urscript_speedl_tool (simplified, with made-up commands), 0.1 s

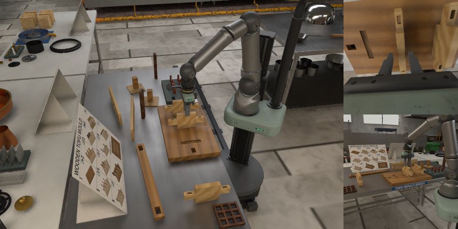R 69 837 1122, 0 100 0, -17 0 99, 34. Base. Camera 969, 0 61 79, 100 1 0

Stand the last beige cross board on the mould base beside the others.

speedl(in_tool([-0.005, -0.160, -0.041, 0.00, 0.00, 0.00]), a=5)
rq_move(160)
set_base([0.000, 0.000, 0.00])
